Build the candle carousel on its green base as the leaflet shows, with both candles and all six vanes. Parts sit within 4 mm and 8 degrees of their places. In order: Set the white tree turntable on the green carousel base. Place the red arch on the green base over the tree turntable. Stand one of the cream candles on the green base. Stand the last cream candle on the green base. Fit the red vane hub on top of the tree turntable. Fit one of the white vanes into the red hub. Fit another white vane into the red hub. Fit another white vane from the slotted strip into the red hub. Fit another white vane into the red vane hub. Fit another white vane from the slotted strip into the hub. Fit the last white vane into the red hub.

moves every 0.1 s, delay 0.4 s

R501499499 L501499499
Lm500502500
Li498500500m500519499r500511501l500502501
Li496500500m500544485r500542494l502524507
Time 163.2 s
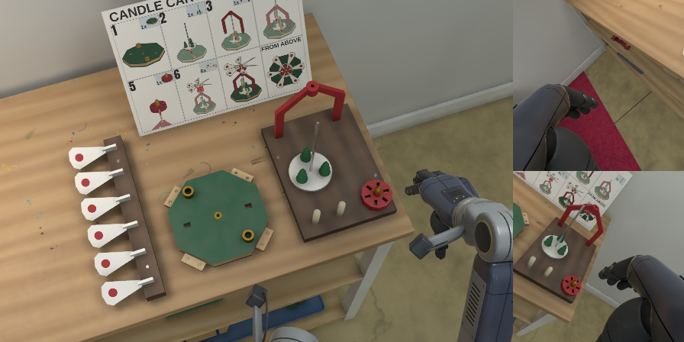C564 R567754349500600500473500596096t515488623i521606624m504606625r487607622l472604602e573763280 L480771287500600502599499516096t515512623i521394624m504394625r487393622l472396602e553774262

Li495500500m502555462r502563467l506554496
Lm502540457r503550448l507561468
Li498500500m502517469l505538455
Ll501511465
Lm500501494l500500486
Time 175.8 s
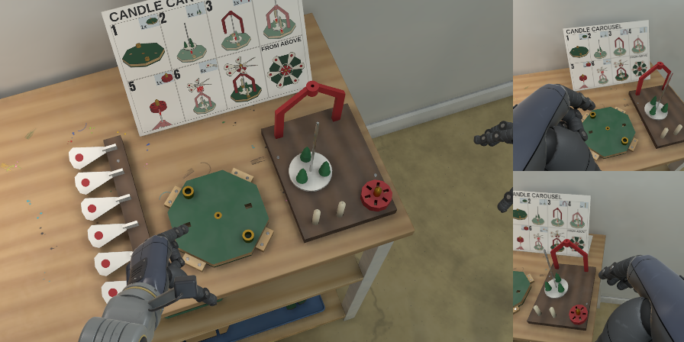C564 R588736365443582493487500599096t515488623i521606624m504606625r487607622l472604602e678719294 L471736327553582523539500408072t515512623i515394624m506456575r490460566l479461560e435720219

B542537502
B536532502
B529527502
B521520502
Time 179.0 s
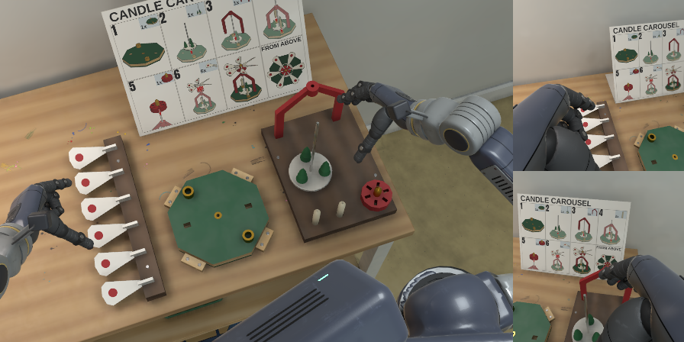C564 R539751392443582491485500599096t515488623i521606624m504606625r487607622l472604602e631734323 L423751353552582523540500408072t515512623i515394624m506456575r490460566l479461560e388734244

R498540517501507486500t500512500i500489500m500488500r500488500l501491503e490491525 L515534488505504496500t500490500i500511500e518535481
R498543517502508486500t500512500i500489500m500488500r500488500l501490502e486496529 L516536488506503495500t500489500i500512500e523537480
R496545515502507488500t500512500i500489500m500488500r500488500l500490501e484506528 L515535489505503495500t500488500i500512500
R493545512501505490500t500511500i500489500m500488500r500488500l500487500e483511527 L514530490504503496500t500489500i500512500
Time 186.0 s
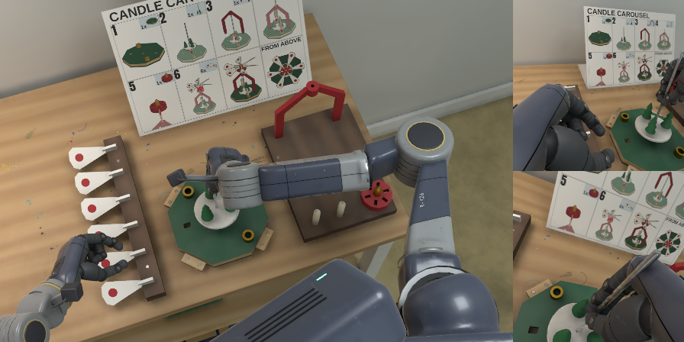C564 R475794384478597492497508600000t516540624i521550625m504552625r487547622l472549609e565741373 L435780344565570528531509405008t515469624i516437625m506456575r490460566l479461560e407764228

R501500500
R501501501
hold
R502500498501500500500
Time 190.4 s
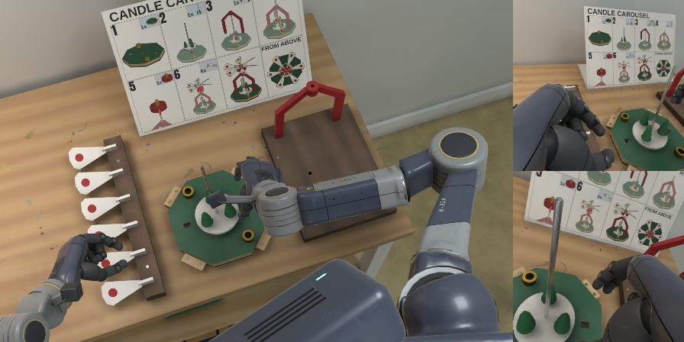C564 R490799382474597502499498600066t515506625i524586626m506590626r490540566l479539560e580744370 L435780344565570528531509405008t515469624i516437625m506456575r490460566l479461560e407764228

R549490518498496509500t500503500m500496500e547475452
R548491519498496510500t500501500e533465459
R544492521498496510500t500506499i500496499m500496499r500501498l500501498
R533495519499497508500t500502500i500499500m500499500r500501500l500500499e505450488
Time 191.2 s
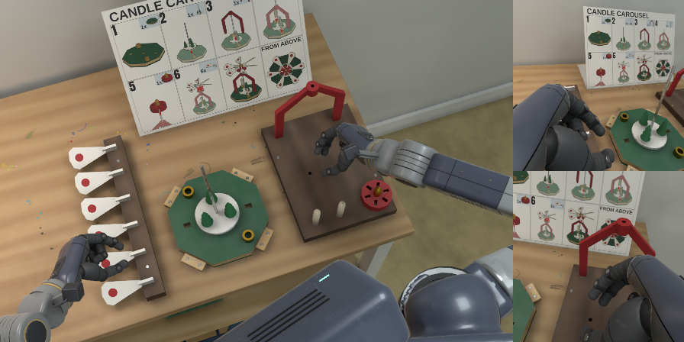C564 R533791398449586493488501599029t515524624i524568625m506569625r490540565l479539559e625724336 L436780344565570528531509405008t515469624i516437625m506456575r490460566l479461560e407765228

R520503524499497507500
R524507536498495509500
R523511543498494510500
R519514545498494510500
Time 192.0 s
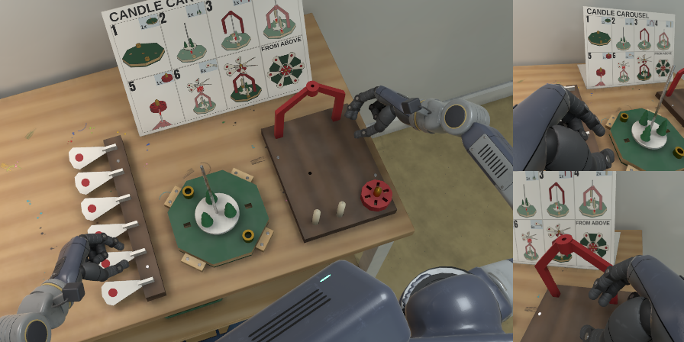C564 R549794421433572484478501598030t515524625i524569626m506569625r490540566l478539560e624745333 L436780344565570528531509405008t515469624i516437625m506456575r490460566l479461560e407764228

R503512520499498505500
R501512519499498504500
R495513513500499503500
R486515503500500501500
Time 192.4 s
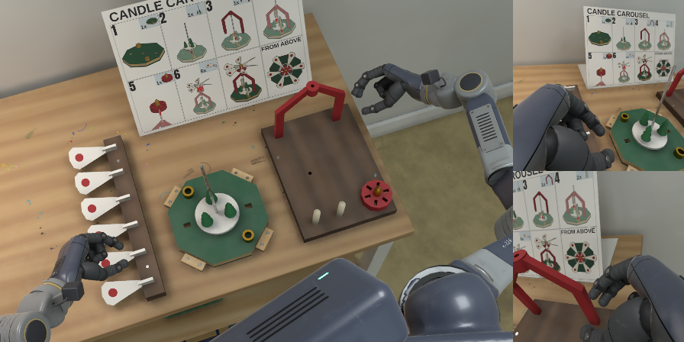C564 R555800437426564478471500596030t515524625i524569626m506569625r490540566l478539560e611756346 L435780344565570528531509405008t515469624i516437625m506456575r490460566l479461560e407764228

R486513496500500500500
R493506496
hold
hold
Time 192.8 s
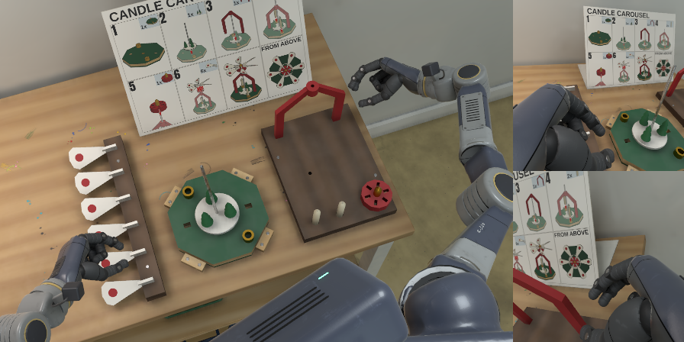C564 R553805444423559475469499595030t515524625i524569626m506569625r490540566l478539560e597757358 L435780344565570528531509405008t515469624i516437625m506456575r490460566l479461560e407764228

hold
hold
hold
R499498498
hold
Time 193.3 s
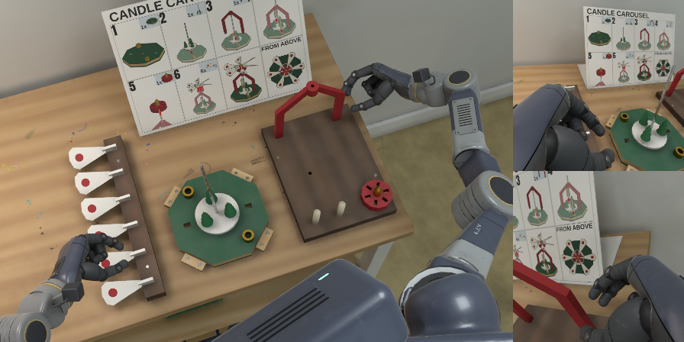C564 R550808443423559475468499595030t515524625i524569626m506569625r490540566l478539560e595759357 L436780344565570528531509405008t515469624i516437625m506456575r490460566l479461560e407764228

R500499499
hold
hold
R493503496
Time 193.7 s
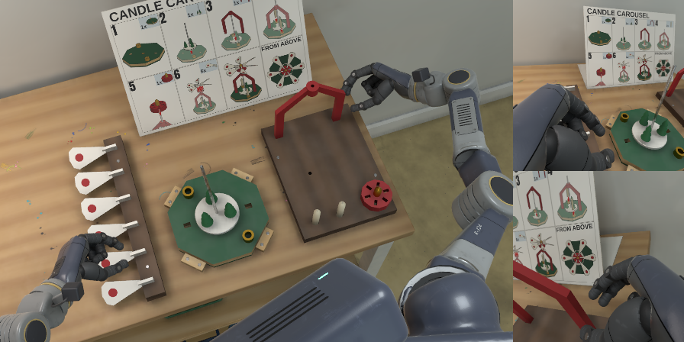C564 R550808443423559475469500595030t515524625i524569626m506569625r490540566l478539560e595759357 L435780344565570528531509405008t515469624i516437625m506456575r490460566l479461560e407764228

R487507494
R486508493e502504497
R489506494
R494503496
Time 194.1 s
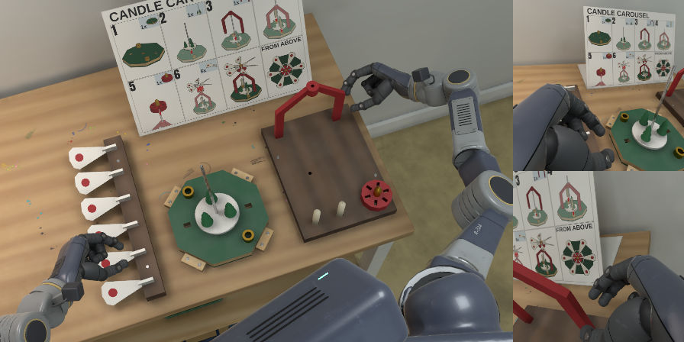C564 R549808443423559475469500595030t515524625i524569626m506569625r490540566l478539560e595759357 L435780344565570528531509405008t515469624i516437625m506456575r490460566l479461560e407764228

hold
hold
Rt500505500i500495500m500495500
Rt500506500i500494500
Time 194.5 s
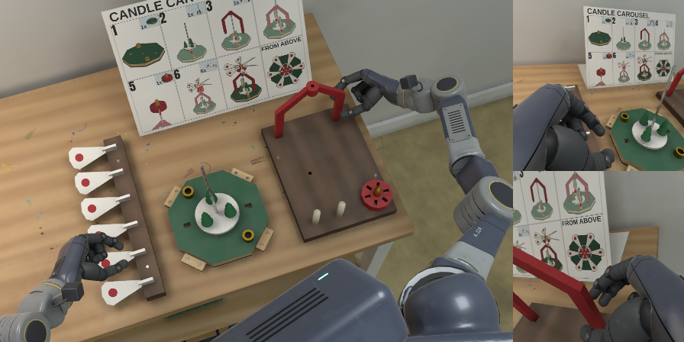C564 R544811441423559475469500595030t515524625i524569626m506569625r490540566l478539560e596761356 L435780344565570528531509405008t515469624i516437625m506456575r490460566l479461560e407765228

R500499499t500506500i500494500m500494500
Rt500505500i500494500m500494500
Rt500505500i500494500m500494500
Rt500505500i500494500m500494500
Rt500505500i500494500m500494500
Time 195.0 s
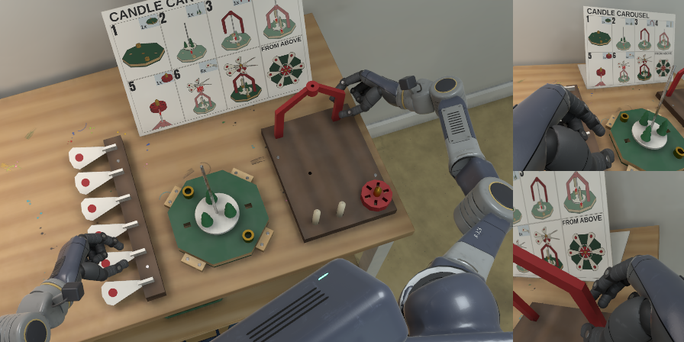C564 R544812441423559475469500595023t515528625i524566626m506566626r490540566l478539560e596761355 L435780344565570528531509405008t515469624i516437625m506456575r490460566l479461560e407764228

Rt499505500i500494500m500494500
Rt500503499i499498499m500498499
Rt500509497i499497498m500497498r500500499l500500499
Rt501514495i498495498m499495497r500500497l501500497
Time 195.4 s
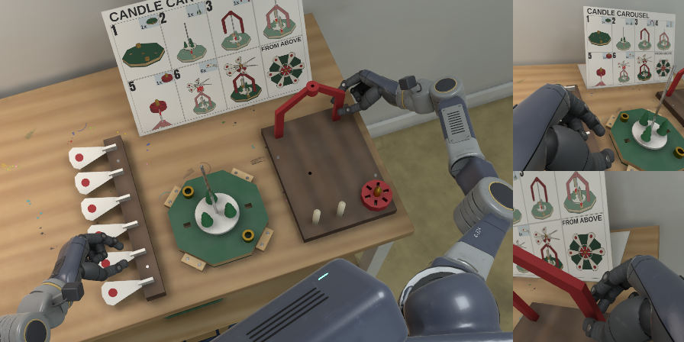C564 R544812441423559475469500595010t516534625i524558626m506559626r490540566l478539560e596761355 L435780344565570528531509405008t515469624i516437625m506456575r490460566l479461560e407764228

Rt501516494i499493497m499493496
Rr500500497l501501497
Ri498491497m500492496r500500497l501500497
Rl500500498
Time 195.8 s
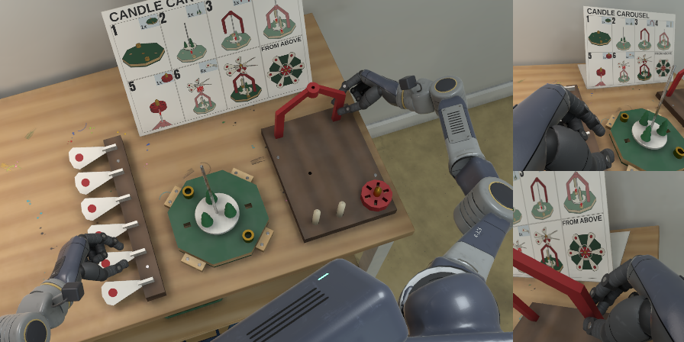C564 R544812441423559475469500595007t515535625i524556626m507556626r490540566l478539560e596761355 L435780344565570528531509405008t515469624i516437625m506456575r490460566l479461560e407765228

Rr500500497l500500498
hold
Ri499493497m499493497r500501497l500501498
R500498499499500502500
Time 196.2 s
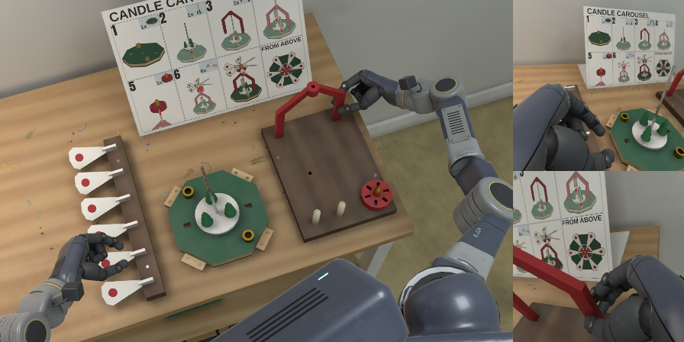C564 R544812441423559475469500595005t515536624i524556625m506556625r490540562l479540556e596761355 L435780344565570528531509405008t515469624i516437625m506456575r490460566l479461560e407765228

R501497499499500504500
R500495499499500504500t502516495r500501498l500501498
R500492499
R500484498
R500475498t502515495i498492497r499501499
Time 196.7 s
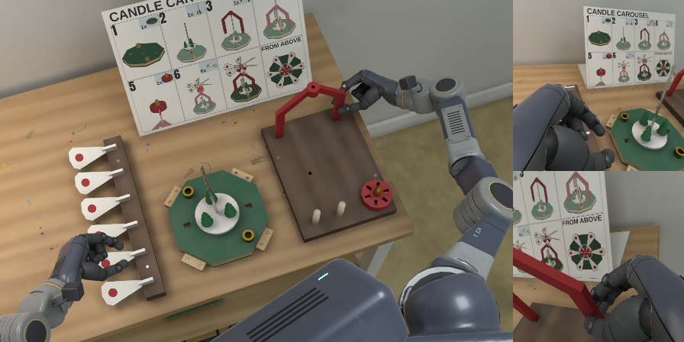C564 R544811441423558475469500595005t515536624i524556625m507556625r490541558l478540553e596761356 L435780344565570528531509405008t515469624i516437625m506456575r490460566l479461560e407764228

R496464496
R489459493e520485494
R476466486e518488492
R463477479499500500500e514493492
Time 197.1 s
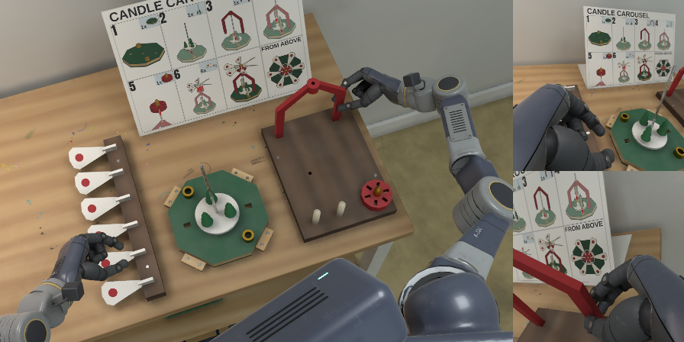C564 R544808441421555474469500595005t515536624i524556625m507556625r490542556l478541551e597761355 L435780344565570528531509405008t515469624i516437625m506456575r490460566l479461560e407764228

R456488475e509498494
R454494474e504499497
R453497474500500499500
R454498474
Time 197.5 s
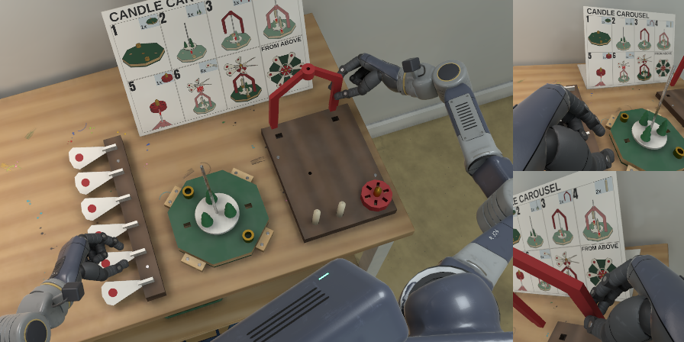C564 R538793438421555474469500595005t515536624i524556625m507556625r490542556l478542551e605756352 L436780344565570528531509405008t515469624i516437625m506456575r490460566l479461560e407764228

R454498473499500499500e496490509
R454497473e493484514
R454497473e490480517
R456497472
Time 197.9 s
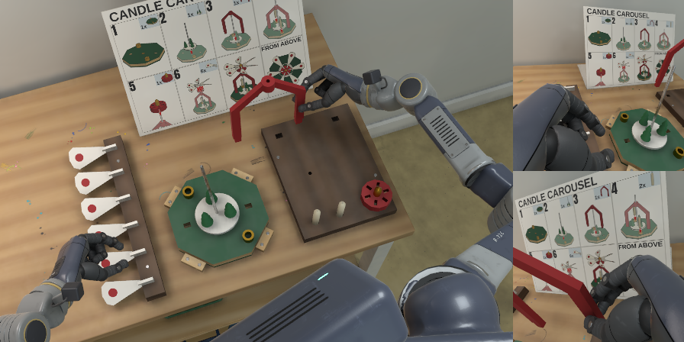C564 R521789429421555474469501595005t515536624i524556625m507556625r490542556l478542551e608754350 L435780344565570528531509405008t515469624i516437625m506456575r490460566l479461560e407764228

R466498465500500499500
R478499457
R495500453
R508501455
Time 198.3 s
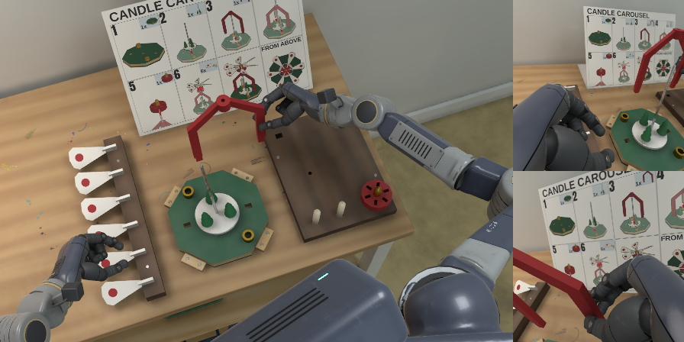C564 R498789416422556473469502595005t515536624i524556625m507556625r490542556l478542551e605748355 L435780344565570528531509405008t515469624i516437625m506456575r490460566l479461560e407765228

R511505467
R507507479
R503505490
R501502496499499500500
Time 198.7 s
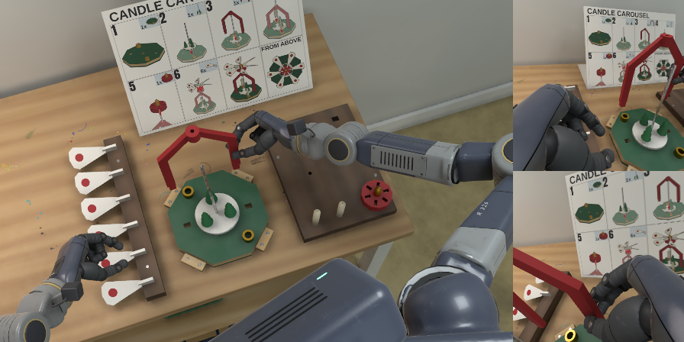C564 R488789399423557473469503595005t515536624i524556625m507556625r490542556l478542551e602729361 L435780344565570528531509405008t515469624i516437625m506456575r490460566l479461560e407765228

hold
hold
R500502500501499500500
R499506500
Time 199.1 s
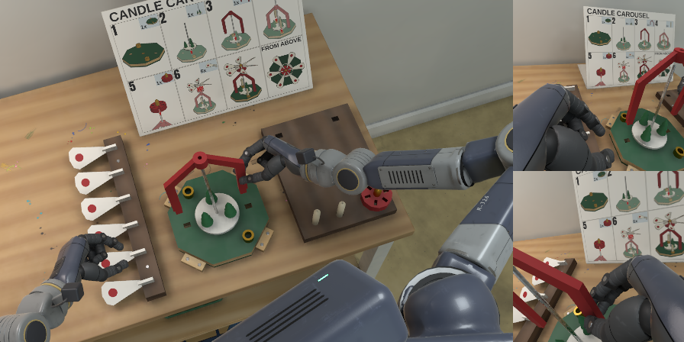C564 R491791389422557473469503595005t515536624i524556625m507556625r490542556l478542551e602721361 L435780344565570528531509405008t515469624i516437625m506456575r490460566l479461560e407765228

R499506500501500501500
R500504499
R501503499
R501503499
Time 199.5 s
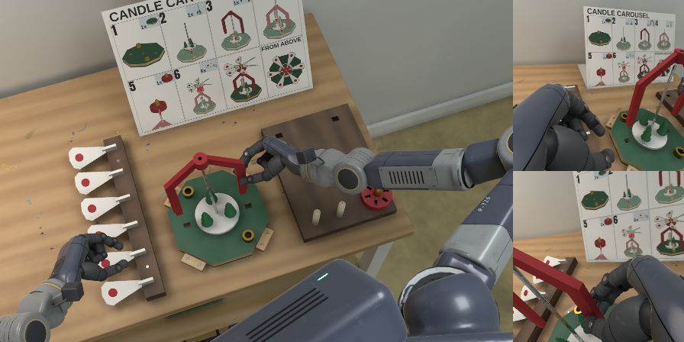C564 R491792389423557472468503595005t515536624i524556625m507556625r490542556l478542551e603723361 L435780344565570528531509405008t515469624i516437625m506456575r490460566l479461560e407765228

R500503499
R500503499
hold
R501500499
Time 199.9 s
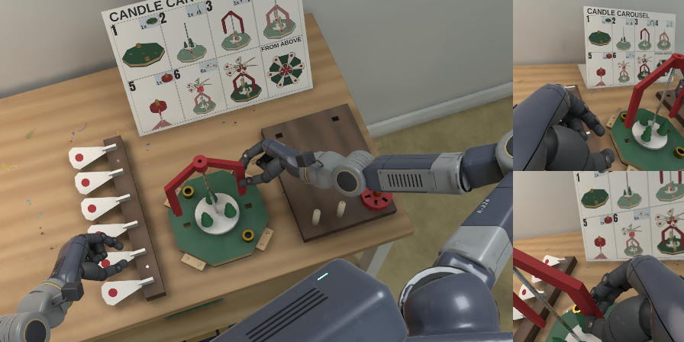C564 R490794389422557473468502595005t515536624i524556625m507556625r490542556l478542551e603727361 L435780344565570528531509405008t515469624i516437625m506456575r490460566l479461560e407765228

hold
hold
R503507498499500501500
R505514497498500503500
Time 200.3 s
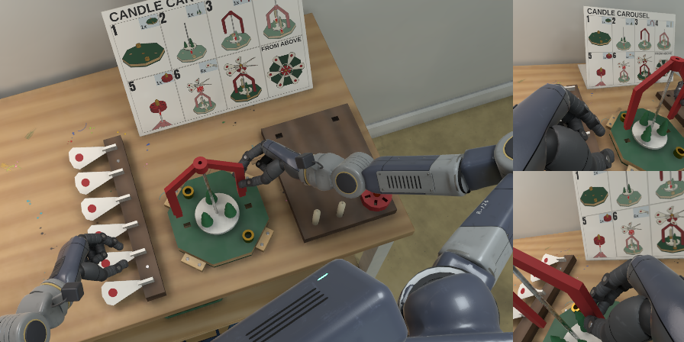C564 R490796389422557473468502595005t515536624i524556625m507556625r490542556l478542551e603728361 L435780344565570528531509405008t515469624i516437625m506456575r490460566l479461560e407765228

R508518497498500504500e522573464
R509519498497500504500e515575457
R508518498497500504500e505562460
R506515498498500504500
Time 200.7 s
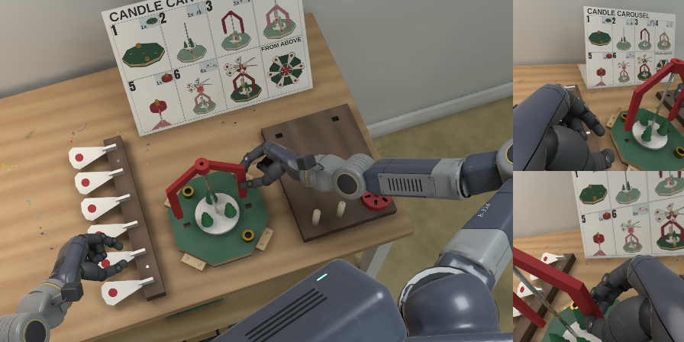C564 R491798389422556472468503595005t515536624i524556625m507556625r490542556l478542551e604731360 L435780344565570528531509405008t515469624i516437625m506456575r490460566l479461560e407764228

R503508498
hold
hold
hold
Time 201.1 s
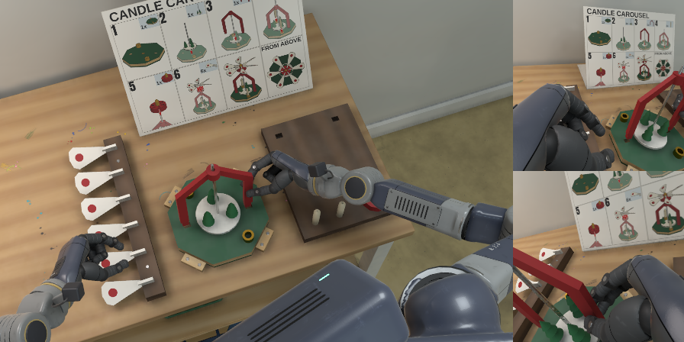C564 R494806388419550470468504595005t515536624i524556625m507556625r490542556l478542551e611761343 L436780344565570528531509405008t515469624i516437625m506456575r490460566l479461560e407765228

R500501499
R500502499500501500500
R501501500
R501500501
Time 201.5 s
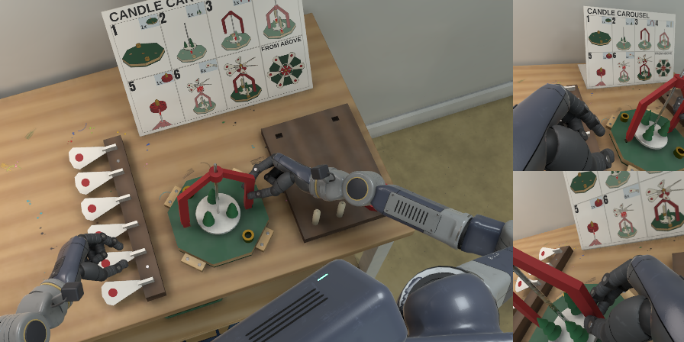C564 R495807388418549470468504595005t515536624i524556625m507556625r490542556l478542551e610767339 L435780344565570528531509405008t515469624i516437625m506456575r490460566l479461560e407765228

R501500502
R501500501
R502500501
R502501501
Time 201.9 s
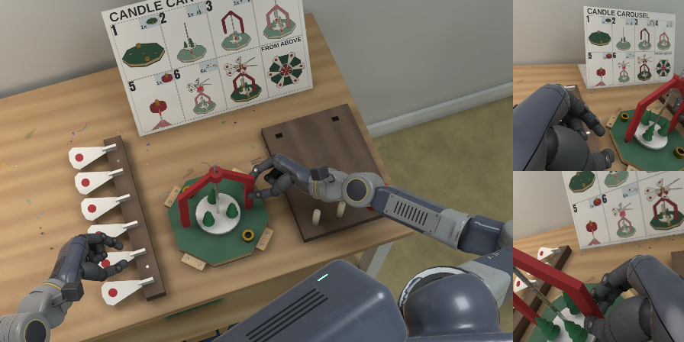C564 R495808388418549470468504595005t515536624i524556625m507556625r490542556l478542551e610767339 L435780344565570528531509405008t515469624i516437625m506456575r490460566l479461560e407765228

R501501500500499500500
R500501499500498500500
R499501498
R499501498500499500500
